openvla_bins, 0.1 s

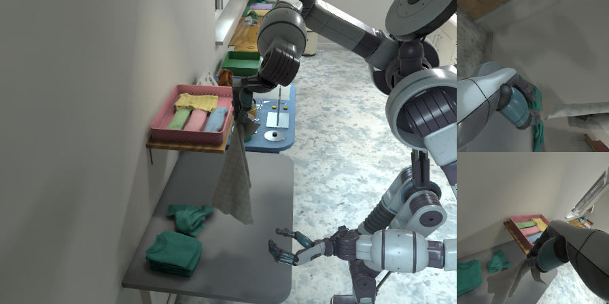R 37 -111 1221, -13 80 59, -42 -58 69, 0, tips 21 49 154, 30 64 155, 6 61 153. L 173 308 1387, -84 -42 34, 54 -70 47, 31, tips 21 -33 153, 30 -84 155, 6 -84 155. Base. Camera 1892, -1 -83 -56

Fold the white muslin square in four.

128 128 128 128 128 128 0 128 128 128 128 128 128 128 128 128 125 127 131 126 123 129 64 128 131 128 128 127 128 128 128 128 128 128 128
